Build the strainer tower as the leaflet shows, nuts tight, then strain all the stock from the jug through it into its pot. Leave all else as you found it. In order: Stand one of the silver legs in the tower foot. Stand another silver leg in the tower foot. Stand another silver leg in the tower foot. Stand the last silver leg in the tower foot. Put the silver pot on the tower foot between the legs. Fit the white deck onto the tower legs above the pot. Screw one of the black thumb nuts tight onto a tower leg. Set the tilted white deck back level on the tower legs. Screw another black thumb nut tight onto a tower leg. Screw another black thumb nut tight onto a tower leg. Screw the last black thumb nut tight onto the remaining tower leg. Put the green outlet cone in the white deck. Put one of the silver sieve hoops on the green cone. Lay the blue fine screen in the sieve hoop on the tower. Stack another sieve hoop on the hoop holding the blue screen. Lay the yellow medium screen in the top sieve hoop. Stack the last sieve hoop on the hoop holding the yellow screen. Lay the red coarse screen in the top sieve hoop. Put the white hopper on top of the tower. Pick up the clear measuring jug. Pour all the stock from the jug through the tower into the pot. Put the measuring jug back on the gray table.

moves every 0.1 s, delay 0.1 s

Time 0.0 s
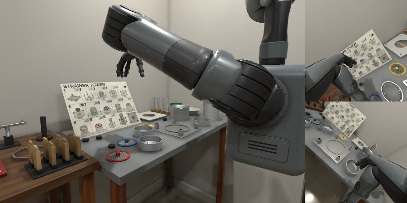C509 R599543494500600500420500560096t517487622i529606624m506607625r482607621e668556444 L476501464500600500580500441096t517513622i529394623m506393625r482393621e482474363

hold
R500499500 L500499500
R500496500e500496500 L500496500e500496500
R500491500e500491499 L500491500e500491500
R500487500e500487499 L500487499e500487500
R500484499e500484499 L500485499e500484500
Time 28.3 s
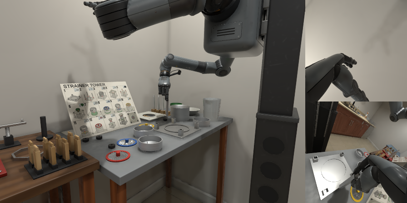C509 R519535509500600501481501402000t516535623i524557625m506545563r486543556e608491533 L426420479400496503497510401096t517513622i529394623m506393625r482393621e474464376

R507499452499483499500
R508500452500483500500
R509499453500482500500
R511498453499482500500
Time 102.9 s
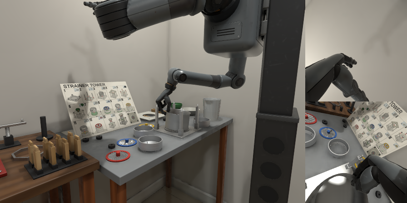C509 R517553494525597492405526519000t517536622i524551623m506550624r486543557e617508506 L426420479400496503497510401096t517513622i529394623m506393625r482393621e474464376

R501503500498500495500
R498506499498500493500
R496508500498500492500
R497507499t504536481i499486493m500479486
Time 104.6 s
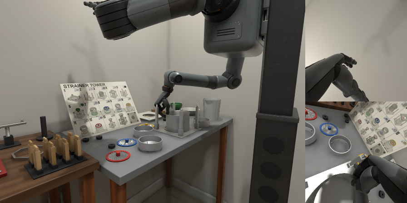C509 R516557494533594490408534519000t516536622i524551623m506550624r486543557e612508506 L426420479400496503497510401096t517513622i529394623m506393625r482393621e474465376

R498501500
hold
hold
Rt505537480i499488494m500480486
hold
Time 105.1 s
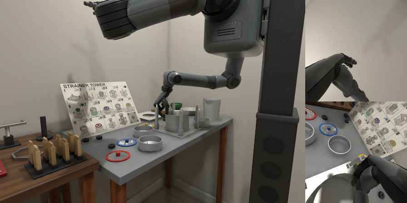C509 R515557494533594490408534519000t516536622i524551623m506550624r486543557e611508506 L426419479400496503497510401096t517513622i529394623m506393625r482393621e474464376

hold
R498500500
R498499500
R500499500500500502500
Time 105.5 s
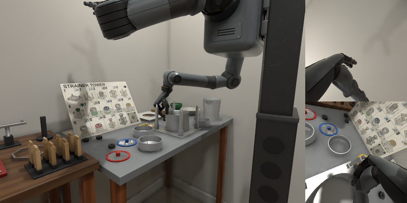C509 R515557494533594490408535519000t516536622i524551623m506549623r486543557e611508506 L426420479400496503497510401096t517513622i529394623m506393625r482393621e474464376

R502500500501500504500
hold
R501501500
hold
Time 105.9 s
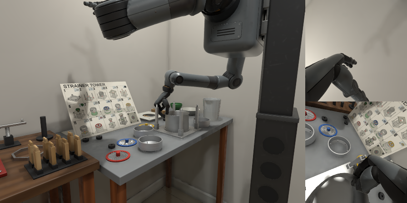C509 R515557494529595491407530519000t516536622i524551623m506549623r486543557e613508506 L426419479400496503497510401096t517513622i529394623m506393625r482393621e474464376

hold
hold
hold
hold
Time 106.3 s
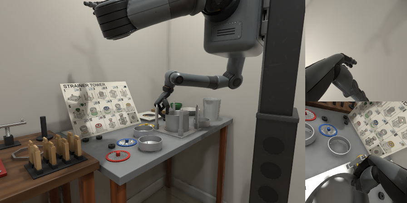C509 R515557494530595491407531519000t516536622i524550623m506549623r486543557e613508506 L426420479400496503497510401096t517513622i529394623m506393625r482393621e474464376

R500498501
R499496501
R497496501
R495496501
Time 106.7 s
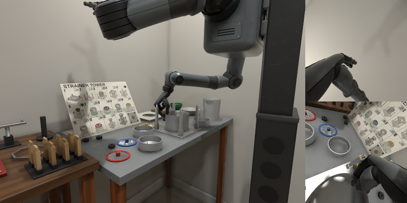C509 R515557494529595491407531519000t516536622i524551623m506550624r486543557e613508506 L426420479400496503497510401096t517513622i529394623m506393625r482393621e474465376

R497498500
R500500499i499489496
R501501499
R500502499
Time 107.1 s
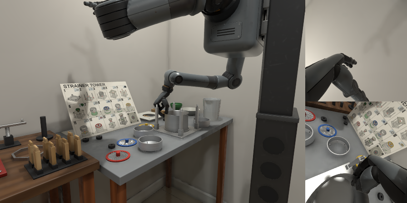C509 R514557494529595491407530519000t516536622i524551623m506549624r486543557e612508506 L426419479400496503497510401096t517513622i529394623m506393625r482393621e474464376

hold
hold
hold
R500498500
hold
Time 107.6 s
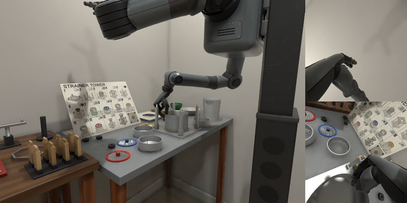C509 R514557494529595491407530519000t516536622i524550623m506549624r486543557e612508506 L426420479400496503497510401096t517513622i529394623m506393625r482393621e474464376

R499499500
hold
R500498500
hold
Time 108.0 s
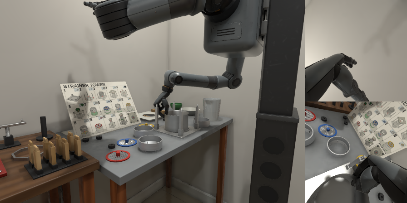C509 R514557494529595491407530519000t516536622i524550623m506550624r486543557e612508506 L426420479400496503497510401096t517513622i529394623m506393625r482393621e474464376

hold
hold
R500500500500500500500t504528487i499492496m500485490
Rt501509498i500498499m500495498
Rt500499500i500501500m500501500
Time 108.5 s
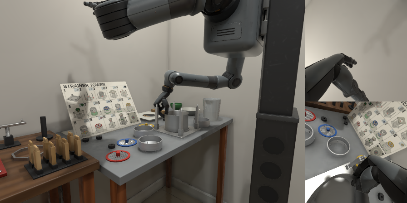C509 R514557494529595491406530519000t516536623i524550623m506549624r486543557e613508506 L426420479400496503497510401096t517513622i529394623m506393625r482393621e474464376

Ri500502500m500502500
Rt500499499i500502500m500503500
Rt500499499i500503500m500503500
Rt500496500i501508501m500509501r500499502
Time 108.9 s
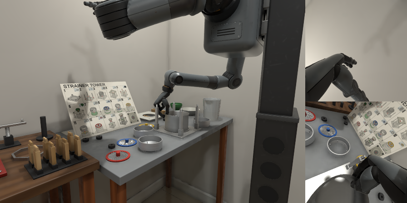C509 R514557494529595491407530519003t516532623i524552623m506551623r486543557e613508506 L426420479400496503497510401096t517513622i529394623m506393625r482393621e474464376

Rt501490500i501514501m500515501r500498505
Rt501486500i501515501m500517501r500497507
Rt500492500i501511500r500498507
Rt500499500i501506500
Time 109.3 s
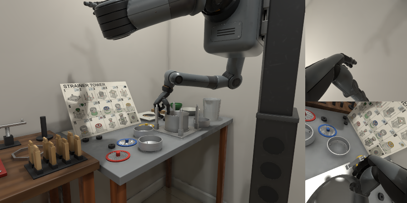C509 R514557494529595491407530519025t517523623i525565624m506565625r487541561e613508506 L426420479400496503497510401096t517513622i529394623m506393625r482393621e474464376

Rt500502501r500500503
R500497499
R500489500
R500480500500500501500t500501500
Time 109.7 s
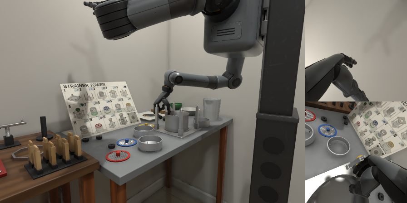C509 R514556494529595491407530519033t517522624i526571624m506571625r487540566e612508506 L426420479400496503497510401096t517513622i529394623m506393625r482393621e474464376

R500474500
R501474502
R503481509500499501500
R505488518501498503500
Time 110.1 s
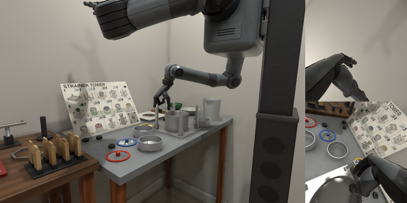C509 R514546495528596491406529519032t517522624i526571624m506571625r487540566e612508507 L426420479400496503497510401096t517513622i529394623m506393625r482393621e474464376

R509490529501496505500
R511487538501495506500
R511481543502495508500
R510475544502495509500
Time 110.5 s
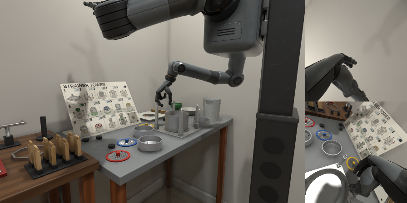C509 R518541507522597494404523514032t517522624i526571624m506571625r487540566e619505512 L426420479400496503497510401096t517513622i529394623m506393625r482393621e474464376

R509469542502495508500
R507466539501495508500
R505465535501495508500
R505466530501495507500
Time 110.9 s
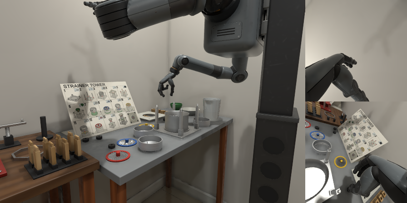C509 R521528525509600498401509507032t517522624i526571624m506571625r487540566e628499520 L426420479400496503496510401096t517513622i529394623m506393625r482393621e474464376

R503472522501496506500
R502480515500498504500
R501490507500499502500
hold
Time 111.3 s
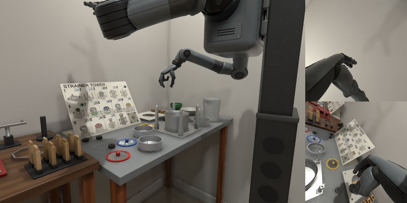C509 R522515536500600499400500501032t517522624i526571624m506571625r487540566e631494524 L426420479400496503497510401096t517513622i529394623m506393625r482393621e474464376

hold
hold
hold
R500504500e500505500 L500504500e500504500
R500511500e500512500 L500511500e500511500
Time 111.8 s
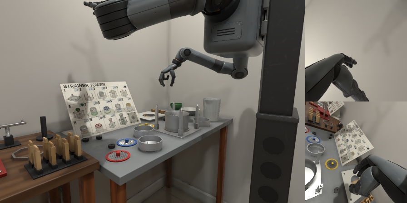C509 R522515536500600500400500501032t517522624i526571624m506571625r487540566e631494524 L426420479400496503497510401096t517513622i529394623m506393625r482393621e474464376

R500518500e500518500 L500518500e500518500
R500524500e501521499 L500524500e501523499
R500527500e501522498 L500527500e502525499
R500524500e501521499 L500524500e501522499
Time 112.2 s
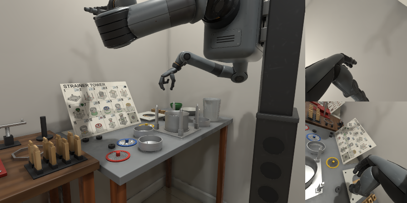C509 R522525536500600500400500501032t517522624i526571624m506571625r487540566e631504524 L426429479400496503497510401096t517513622i529394623m506393625r482393621e475475376

R500520499e500520500 L500520500e500520500
R500518499e500519501 L500518500e500519500
R500518500e500520501 L500518500e500519500
R500520500e500521500 L500520500e500520500
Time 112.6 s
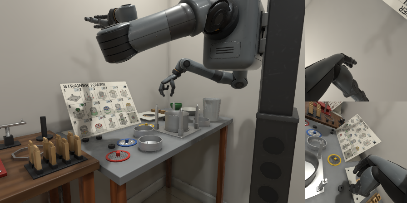C509 R522533536500600500400500501032t517522624i526571624m506571625r487540566e631510524 L426437479400496503497510401096t517513622i529394623m506393625r482393621e475481376

R500520500e500521500 L500520500e500521500
R500520500e500521500 L500520500e500521500
R500518500e499520501 L500518499e499519500
R500513500e499518502 L500513500e498516501
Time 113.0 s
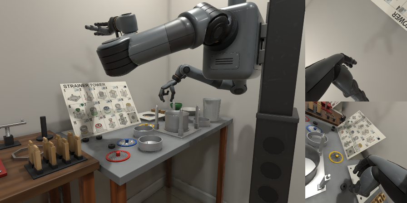C509 R522542536500600500400500501032t517522624i526571624m506571625r487540566e631520524 L426446479400496503497510401096t517513622i529394623m506393625r482393621e475490376

R500506500e499510502 L501506500e499509501
hold
hold
hold
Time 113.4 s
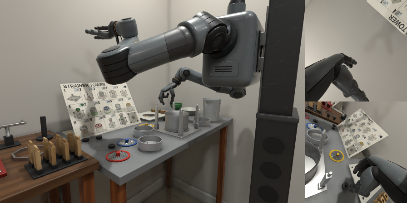C509 R522545536500600500400500501032t517522624i526571624m506571625r487540566e631524524 L426449479400496503497510401096t517513622i529394623m506393625r482393621e474494377

hold
R496499505502497501500t500498500i500502501m500502500
R491497510505494502500t500493500i501508501m500507500
R485496516508491502500t500487500i501513500m500513500
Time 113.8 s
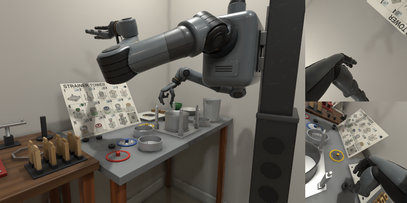C509 R522545537499600501400499499033t517522624i526571624m506571625r487540566e631524525 L426449479400496503497510401096t517513622i529394623m506393625r482393621e474494377

R481497522510489502500t500487500i501513500m500513500
R479499530511487502500
R479502536511486500500
R479506540510485498500
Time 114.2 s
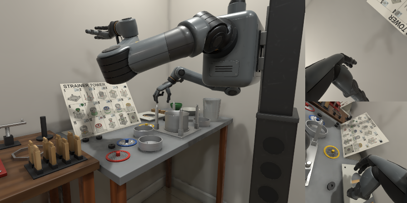C509 R514544547495599515402498483060t517509624i527585625m506585625r487540566e624520531 L426449479400496503497510401096t517513622i529394623m506393625r482393621e474494377

R480509544508485496500
R483513544505485495500
R486516543502485494500
R490519538498485493500
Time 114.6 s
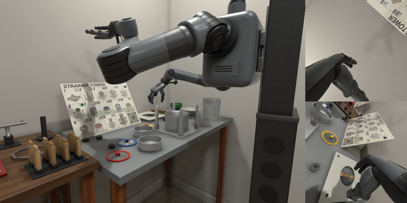C509 R505548566496597525408507461062t517507624i527586625m506586625r487540566e612513540 L426449479400496503497510401096t517513622i529394623m506393625r482393621e474494377

R493520532495485493500
R497519524492485495500
R500517515490487497500
R502513507489489498500
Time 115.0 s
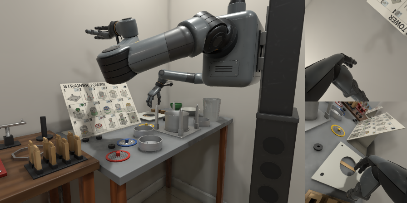C509 R501557580500598518421511440063t517507624i527586625m506586625r487540566e595506544 L426450479400496503497510401096t517513622i529394623m506393625r482393621e474494377

R503509501489490499500
R503506498491493500500
R502504497494496500500
R501502498497498500500
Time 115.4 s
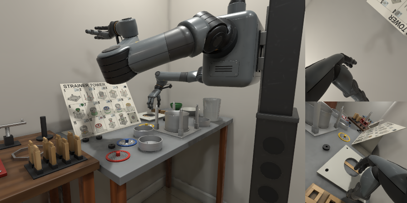C509 R502561581500600503431502428063t517507624i527586625m506586625r487540566e583501543 L426449479400496503497510401096t517513622i529394623m506393625r482393621e474494377

hold
R501500500
hold
R500500500500500500500
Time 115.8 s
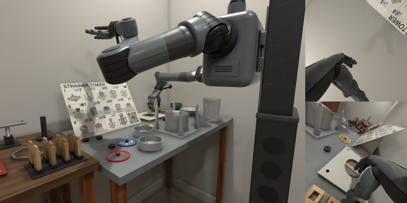C509 R502562580500600500432500427063t517507624i527586625m506586625r487540566e581500542 L426449479400496503497510401096t517513622i529394623m506393625r482393621e474494377

R500500500
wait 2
R501507498
R501514497
R501517498
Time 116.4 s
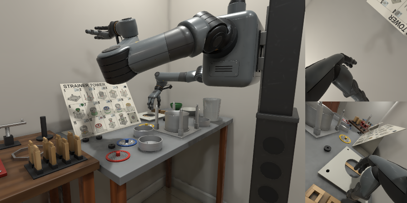C509 R502563580500600500432500427063t517507624i527586625m506586625r487540566e581501542 L426449479400496503497510401096t517513622i529394623m506393625r482393621e474494377

R500516499
R500515499
R500513499
R500507499
